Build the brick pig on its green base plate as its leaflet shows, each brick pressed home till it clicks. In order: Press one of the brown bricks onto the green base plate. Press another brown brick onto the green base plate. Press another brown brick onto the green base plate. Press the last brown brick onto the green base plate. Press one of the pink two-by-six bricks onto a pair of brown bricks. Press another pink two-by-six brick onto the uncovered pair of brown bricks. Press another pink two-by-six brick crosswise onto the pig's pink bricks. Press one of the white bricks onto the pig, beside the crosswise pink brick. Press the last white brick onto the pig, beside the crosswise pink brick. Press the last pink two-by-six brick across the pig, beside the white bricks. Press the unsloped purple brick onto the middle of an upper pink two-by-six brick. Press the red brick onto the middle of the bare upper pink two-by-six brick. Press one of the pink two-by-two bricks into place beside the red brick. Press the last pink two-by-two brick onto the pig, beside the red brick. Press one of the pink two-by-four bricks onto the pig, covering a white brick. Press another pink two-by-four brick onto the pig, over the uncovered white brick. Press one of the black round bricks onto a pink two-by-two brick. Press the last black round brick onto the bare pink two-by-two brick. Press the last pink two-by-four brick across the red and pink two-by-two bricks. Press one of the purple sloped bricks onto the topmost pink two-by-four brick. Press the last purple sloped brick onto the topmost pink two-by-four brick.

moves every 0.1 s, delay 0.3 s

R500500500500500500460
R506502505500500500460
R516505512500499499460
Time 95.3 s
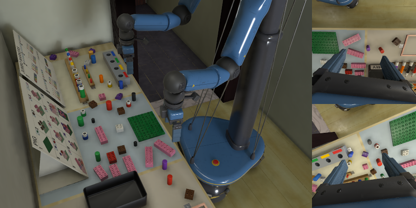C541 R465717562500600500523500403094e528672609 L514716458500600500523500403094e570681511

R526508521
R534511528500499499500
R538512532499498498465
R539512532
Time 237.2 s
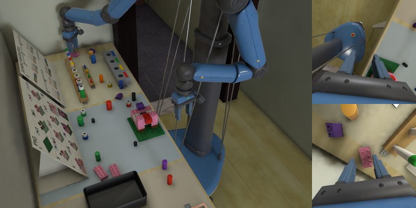C541 R373753660500600500467500406046e441676621 L529736499503600497420501440046e603687524

L516501503500482498500
L515502503501482498500
L515501504501482498500
L515501504500483498500
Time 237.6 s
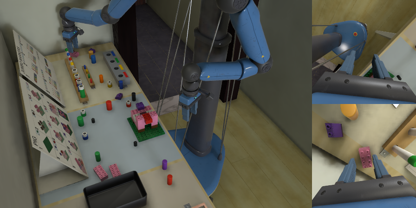C541 R373753659500600500467500406046e441677621 L536737500506600499439502420046e608684528

L515501504500482499500
L515501504500482498500
L515500505500482498500
L515500505500482498500
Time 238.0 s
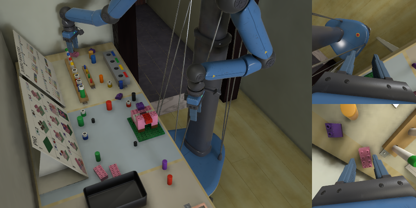C541 R373753659500600500467500406046e441677621 L543737502508600502463505407046e611680532

L514501505500482498500
L513501506499483497500
L514501506499482497500
L514500506500482498500
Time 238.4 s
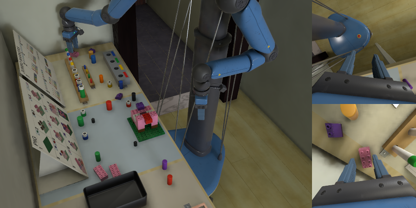C541 R373753659500600500467500406046e441677621 L549738504510599504491505401046e614676538

L514500507500482498500
L513500507499482497500
L513500508499482497500
L512500507500483497500
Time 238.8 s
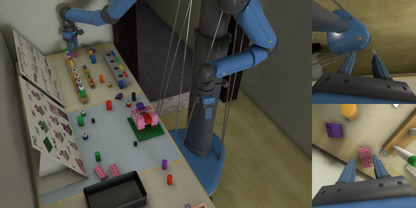C541 R373753659500600500467500406046e441677621 L555738507512599507519505402046e616672544

L511500507500485498500
L509500506499486498500
L507500505499490498500
L505500503500493499500
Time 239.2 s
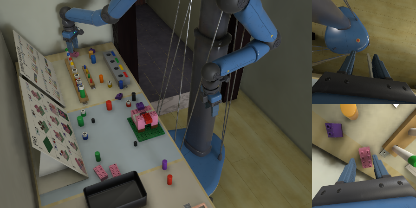C541 R373753659500600500467500406046e441677621 L561738510514598510544502410046e617668550

hold
hold
L500500500
hold
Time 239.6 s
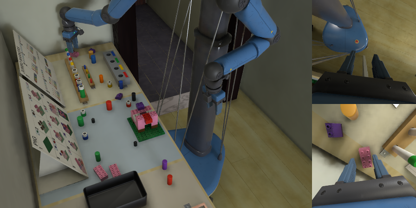C541 R373753659500600500467500406046e441677621 L564738512515598511558500419046e617665555

R500500500
R499504498
R497508496
R497511497
R499512499500500500460
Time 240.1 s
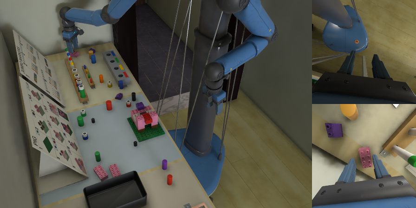C541 R373753659500600500467500406046e441677621 L564738512515598512559501419046e616665556

R500511500500500500460
R500508500500500500460
R501504500
hold
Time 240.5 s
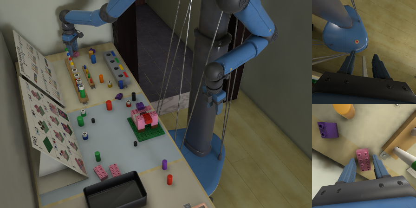C541 R372758658500600500467500406046e439675621 L564738512515598512559501419046e616665556

R500500500500500500468
hold
hold
hold
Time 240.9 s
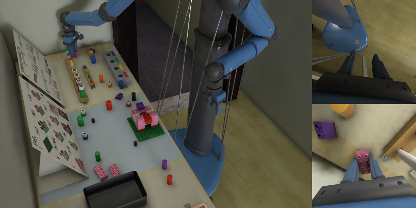C541 R372760658500600500467500406030e438674622 L564738512515598512559501419046e616665556

R500490500
R501480500
R505478498500506502500
R509478496501512504500
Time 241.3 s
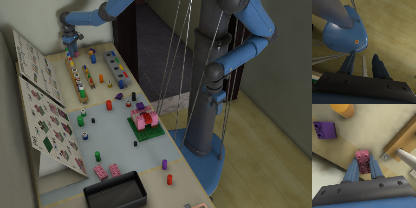C541 R372760658500600500467500406030e438674622 L564738512515598512559501419046e616665556

R514479494502515505500
R517479492502516505500
R518479491501516505500
R518480490501516505500
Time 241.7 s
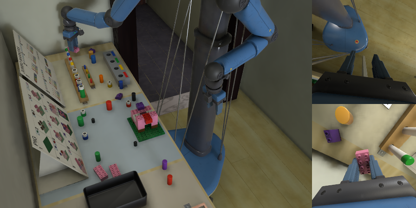C541 R375750657496600501456499410030e445680618 L564738512515598512559501419046e616665556

R519480490502515506500
R521479489502515506500
R522479489502516506500
R522479489502516506500
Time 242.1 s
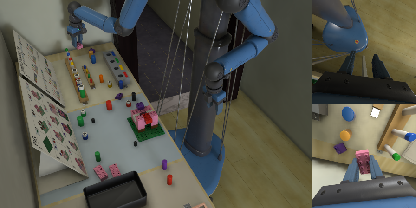C541 R383741653488599505436497423030e457689612 L564738512515598512559501419046e616665556

R522479489501515506500
R522478489501515506500
R520480491501514506500
R518483492501512505500
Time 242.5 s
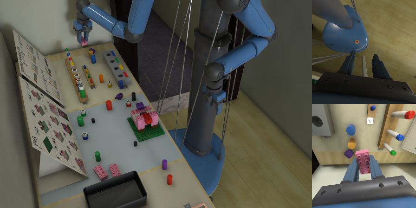C541 R393731649481597512420491440030e470694605 L564738512515598512559501419046e616665556

R514487494501509504500
R509492496501505503500
R504496498501502501500
R501499499500501500500
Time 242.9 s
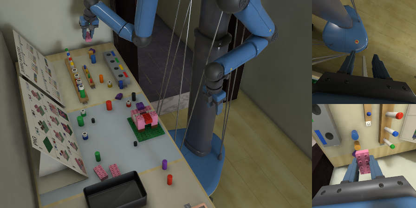C541 R401723645475595518411485457030e480697599 L564738512515598512559501419046e616665556

hold
hold
B500501501
B502508506
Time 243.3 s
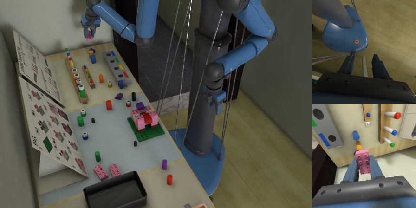C541 R403721644474595519410483460030e483697597 L564738512515598512559501419046e616665556

R500499500 B504521517
B507536528
B508548537
B510554542
